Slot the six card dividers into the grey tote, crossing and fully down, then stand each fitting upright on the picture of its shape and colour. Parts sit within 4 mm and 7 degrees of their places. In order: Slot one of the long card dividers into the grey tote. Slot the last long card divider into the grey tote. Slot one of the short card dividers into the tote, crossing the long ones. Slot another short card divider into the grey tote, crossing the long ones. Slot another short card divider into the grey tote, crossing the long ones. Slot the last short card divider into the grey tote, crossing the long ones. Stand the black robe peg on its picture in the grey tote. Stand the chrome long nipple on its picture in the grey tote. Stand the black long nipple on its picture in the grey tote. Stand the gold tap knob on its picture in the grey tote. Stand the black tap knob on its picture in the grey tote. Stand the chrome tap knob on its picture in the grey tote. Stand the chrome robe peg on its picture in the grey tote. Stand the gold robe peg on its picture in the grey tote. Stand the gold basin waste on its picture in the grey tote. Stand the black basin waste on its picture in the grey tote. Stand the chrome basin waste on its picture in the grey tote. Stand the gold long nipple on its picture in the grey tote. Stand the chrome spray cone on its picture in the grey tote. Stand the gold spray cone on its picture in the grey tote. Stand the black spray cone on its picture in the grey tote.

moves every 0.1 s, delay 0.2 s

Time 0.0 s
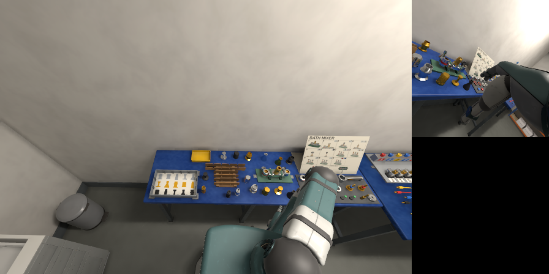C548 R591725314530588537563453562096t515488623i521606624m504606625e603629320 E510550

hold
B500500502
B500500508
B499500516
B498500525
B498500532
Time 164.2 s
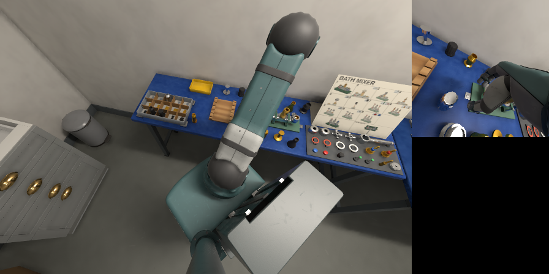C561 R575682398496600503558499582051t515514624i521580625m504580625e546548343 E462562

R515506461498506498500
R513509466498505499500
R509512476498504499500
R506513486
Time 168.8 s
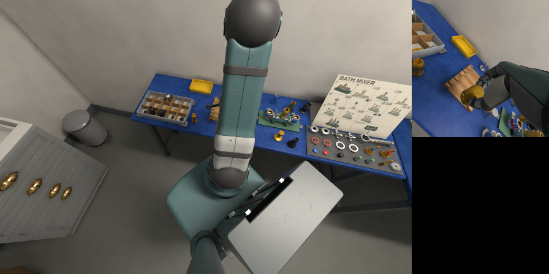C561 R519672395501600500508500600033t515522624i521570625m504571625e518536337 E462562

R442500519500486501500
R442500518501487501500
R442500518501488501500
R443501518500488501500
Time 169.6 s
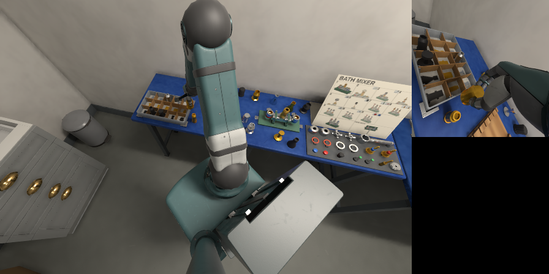C561 R474672411501600500470500595033t515522624i521570625m504571625e498543344 E462562

R461515511501494501500
R472518508501496501500
R484519504
R493514502500499500500
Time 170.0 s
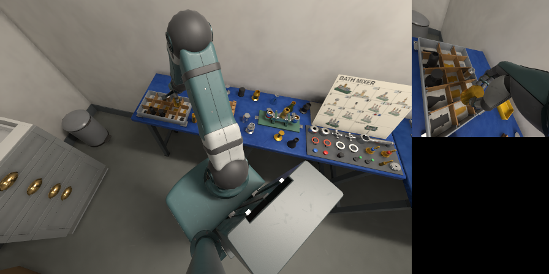C561 R455676417500600500459500591033t515522624i521570625m504571625e489550349 E462562

R498507500
hold
hold
hold
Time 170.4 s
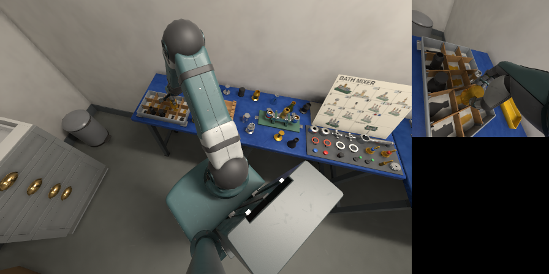C561 R451682419500600500457500590033t515522624i521570625m504571625e486555352 E462562

R498504501502499500500
R497509501503498500500
R498515501502498500500
R499520500
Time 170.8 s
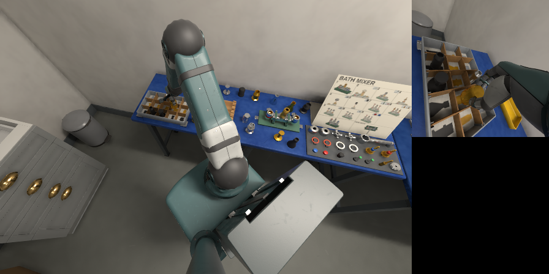C561 R450683419500600501457499590033t515522624i521570625m504571625e486555352 E462562

R500521500
R500519500
R500514500
R500509500
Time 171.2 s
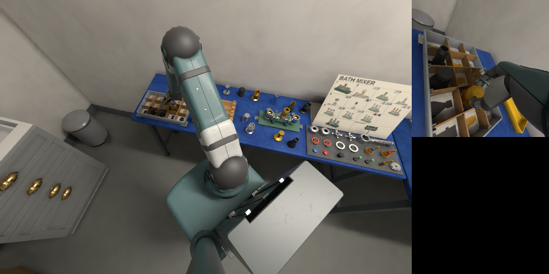C561 R450691419500600502455498589033t515522624i521570625m504571625e484561356 E462562

R501505500
hold
hold
hold
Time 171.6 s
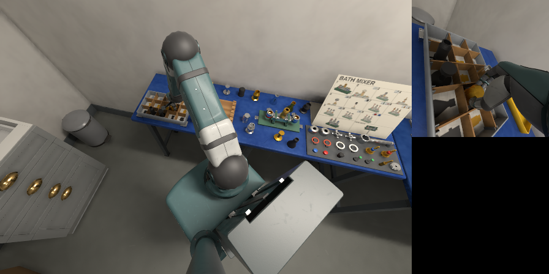C561 R450695419500600503455498589033t515522624i521570625m504571625e483564358 E462562

Rt501508499i500495499m500497499
R500501499t500499500i500499500m500499500
Rt500498500i500502500m500502500
Rt500496500i500504500m500504500
Rt500493500i500509500m500508500
Rt500494500
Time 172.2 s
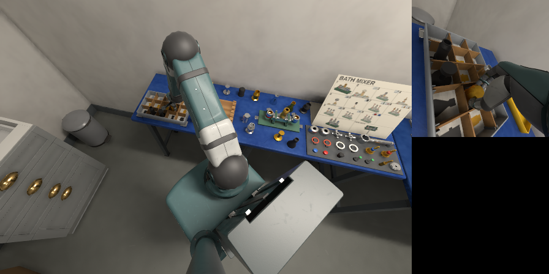C561 R450695419500600503455498589036t515520624i521571626m504571626e483564358 E462562

Rt500496500i500505500
Rt500496500i500504500
Ri500504500m500502500
hold
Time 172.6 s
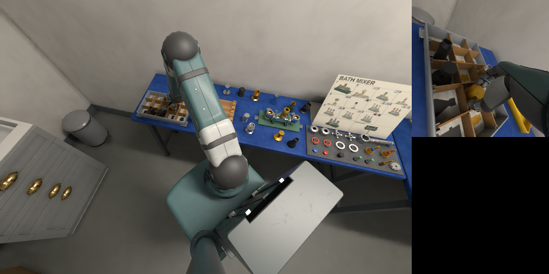C561 R450695419500600503455498589046t515517624i521577625m504578625e483564358 E462562

Rt501496501i501504500m500502500
Rt501495501i501505500
Ri501504500m499500500
Ri500499500m500499500
hold
Rt502495500
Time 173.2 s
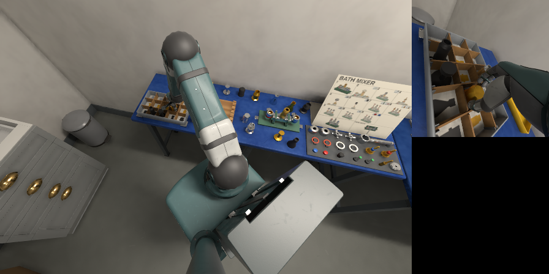C561 R450695419500600503455498589050t514516625i522581625m504580625e483564358 E462562

R505496501500501500500t502494500i499500500m500501500
R513486504500503500500t502493500
R526481508500507501500t501495500
R539483512499510501500t500501500
R548490516499513502500t499504500i501500500
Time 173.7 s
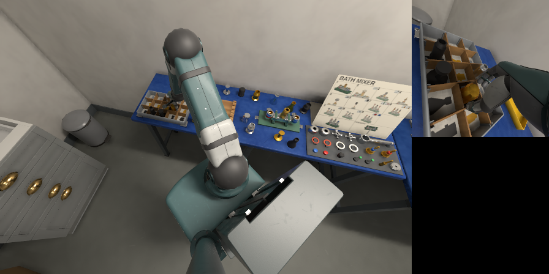C561 R453691420500600503458498591055t516510625i521580625m504580625e485562357 E462562

R552495518499514502500
R554498517499514502500
R556499517499514502500
R557500518500514502500
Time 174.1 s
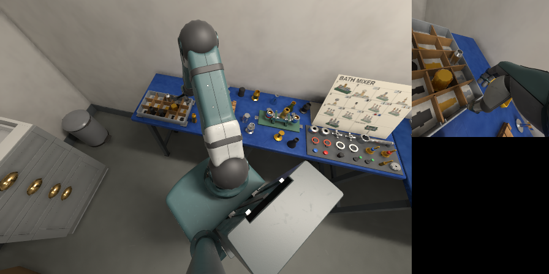C561 R473688426497600501476498597052t515513625i521580625m504580625e495558358 E462562

R557500518500514502500
R557500518500514502500
R557500518500514502500
R557500517500514502500
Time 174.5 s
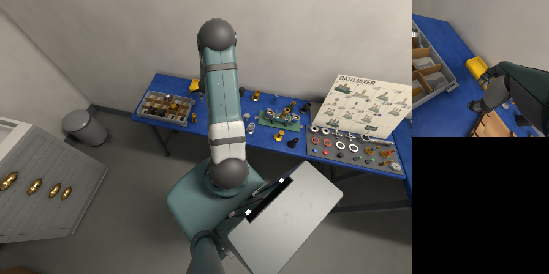C561 R496688433495600502497498600052t515513625i521580625m504580625e506559361 E462562

R557499517500513502500
R557500517500513502500
R557500517500513502500
R556500517500513502500
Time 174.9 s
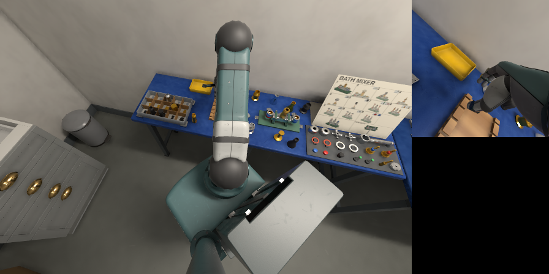C561 R519688441492600502518499598052t515513625i521580625m504580625e518561363 E462562

R556500517501512502500
R554500516501511501500
R552500515501510501500
R543500512500509501500
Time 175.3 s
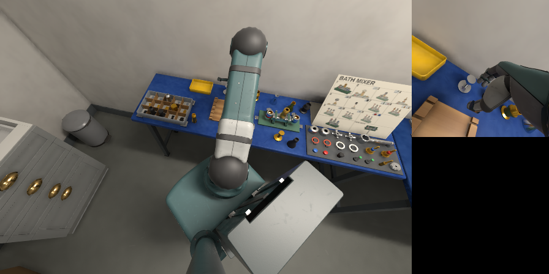C561 R542688448489599505536500593052t515513625i521580625m504580625e529566364 E462562

R531499508500507501500
R519500504
R509500502501501500500
hold
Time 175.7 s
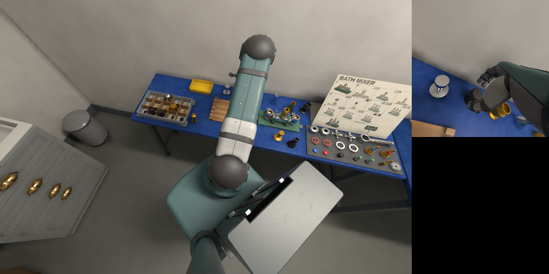C561 R558688453488599506546501589052t515513625i521580625m504580625e536571365 E462562

hold
R500499500500500500500
R500499500
hold
R502503501
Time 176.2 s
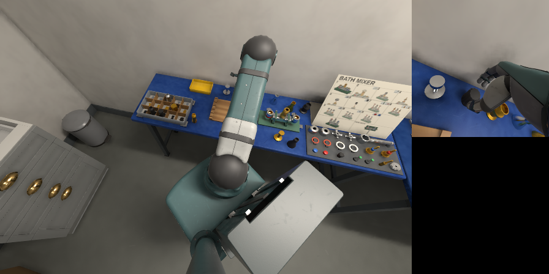C561 R559688453488599506547500588052t515513625i521580625m504580625e538571365 E462562

R505507504500501500500
R506512504
R504515503
R502515500
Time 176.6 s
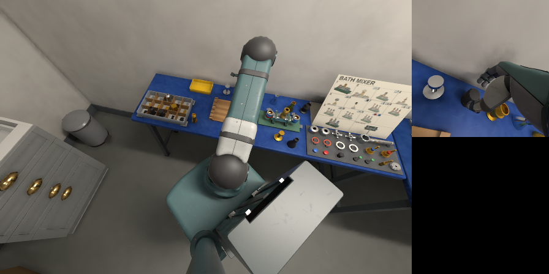C561 R560689454488599506547500588052t515513625i521580625m504580625e538573366 E462562

R501513500
R500509500
hold
R500501500
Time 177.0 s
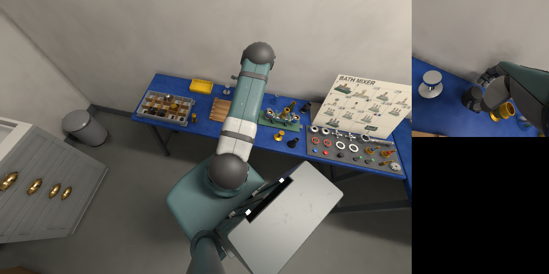C561 R561695454488599506547500588052t515513625i521580625m504580625e539578368 E462562

hold
hold
Rt500505500i500495500m500495500
hold
Rt500505500i500495500m500495500
